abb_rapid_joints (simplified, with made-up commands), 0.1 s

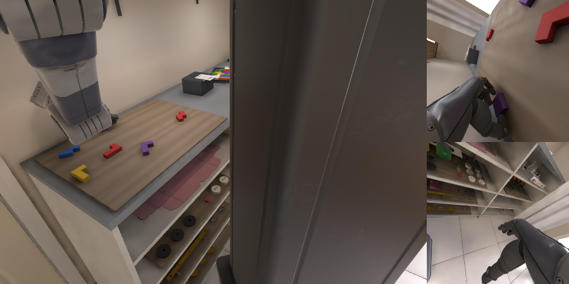R joints -24 17 143 51 25 -59 -136, 220 -331 625, -1 0 -100, 100 1 -1, 96, tips 15 -12 123, 21 106 124, 4 106 125, -13 107 122, -28 104 102. L joints 24 44 12 36 38 -68 -126, 634 362 883, 46 15 -88, -32 95 -1, 31, tips 16 -15 107, 16 -79 108, 6 -44 74, -10 -40 66, -21 -39 60. Torso joints 717. Base. Camera -226 111 1327, 81 -17 -56, -23 -97 -4
T_ROB_R: MoveAbsJ [-24.2,17.3,143.2,51.2,25.1,-59.0,-136.2], v10, fine, tool0;
T_ROB_R: g_MoveTo 96.0;
T_ROB_R: Set_thumb [15.0,-12.1,123.1];
T_ROB_R: Set_index [21.1,105.7,124.2];
T_ROB_R: Set_middle [4.0,106.3,125.3];
T_ROB_R: Set_ring [-12.5,106.7,121.6];
T_ROB_R: Set_little [-28.1,104.4,102.2];
T_ROB_L: MoveAbsJ [23.9,43.9,12.3,36.0,38.0,-68.2,-125.8], v10, fine, tool0;
T_ROB_L: g_MoveTo 30.8;
T_ROB_L: Set_thumb [16.2,-15.4,107.1];
T_ROB_L: Set_index [16.1,-78.7,107.9];
T_ROB_L: Set_middle [5.7,-43.6,74.3];
T_ROB_L: Set_ring [-10.1,-40.1,66.0];
T_ROB_L: Set_little [-20.9,-38.7,59.8];
Set_torso [717.1];
Set_base [0.0,0.0,0.0];

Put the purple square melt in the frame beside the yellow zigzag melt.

T_ROB_R: Set_thumb [14.9,-12.0,123.1];
T_ROB_L: g_MoveTo 24.3;
T_ROB_L: Set_thumb [16.1,-20.4,107.1];
T_ROB_L: Set_index [16.1,-73.7,107.9];
T_ROB_L: Set_middle [5.7,-43.7,74.4];
T_ROB_L: Set_ring [-10.2,-40.3,65.6];
T_ROB_L: Set_little [-20.6,-38.6,59.9];
